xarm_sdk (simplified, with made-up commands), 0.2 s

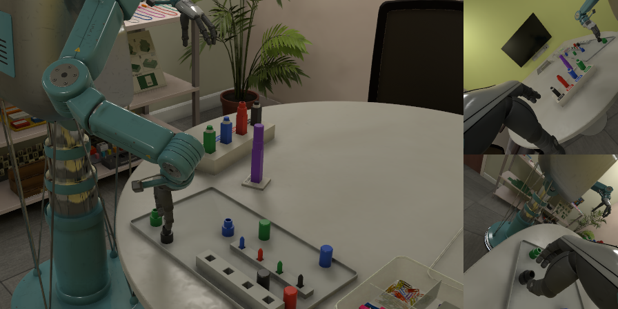R -70 -522 65, 0 0 -100, 47 88 0, 37, tips 15 21 124, 21 73 125, 4 73 125. L 479 -11 234, 1 -26 -97, -4 97 -26, 96, tips 15 12 123, 21 -106 124, 4 -106 125. Base. Camera -721 -1360 747, 64 63 -45, 71 -70 2
right.set_servo_cartesian([-69.7, -522.5, 64.7, 179.9, 0.0, 151.9])
right.set_gripper_position(326)
right.move_thumb(14.8, 20.9, 124.0)
right.move_index(20.8, 72.8, 125.2)
right.move_middle(4.2, 72.5, 125.1)
left.set_servo_cartesian([478.8, -11.0, 234.1, -165.1, 0.2, -177.5])
left.set_gripper_position(850)
left.move_thumb(15.2, 12.0, 123.1)
left.move_index(21.2, -105.7, 124.2)
left.move_middle(4.1, -106.2, 125.3)
base.move(0.0, 0.0, 0.0)

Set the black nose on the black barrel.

right.set_servo_cartesian([-70.5, -523.3, 55.2, 179.9, 0.0, 151.9])
right.set_gripper_position(328)
right.move_thumb(14.3, 21.0, 124.0)
right.move_middle(4.2, 72.6, 125.0)
base.move(-0.2, -0.1, 0.0)
